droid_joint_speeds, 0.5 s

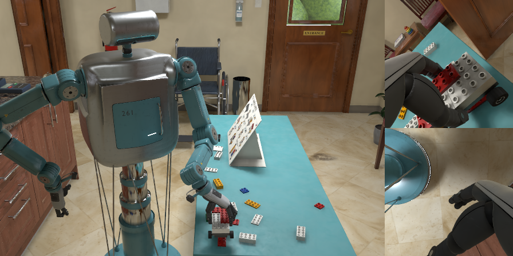R joints -14 74 -61 118 -138 46 -96, -3 -303 767, -73 41 -55, 45 -33 -83, 96, tips 15 -12 123, 21 106 124, 4 106 125. L joints 28 10 -45 80 -13 -97 97, 468 179 804, 0 0 -100, -52 -85 0, 59, tips 16 -14 124, 21 -90 128, 4 -87 125. Torso joints 389. Base. Camera 1469 -446 1707, -82 42 -40, 46 89 0

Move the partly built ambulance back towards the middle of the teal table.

[0.00, 0.00, 0.00, 0.00, 0.00, 0.00, 0.00, 0.00, 0.000, 0.000, 0.000, 0.000, 0.000, 0.000, 0.000, 0.000, 0.000, -0.30, 0.60, 0.14, 0.53, 0.25, 0.17, -0.14, 0.54, 0.000, 0.000, 0.000, 0.000, 0.000, 0.000, 0.000, 0.000, 0.000, 0.000, 0.000, 0.000, 0.000]
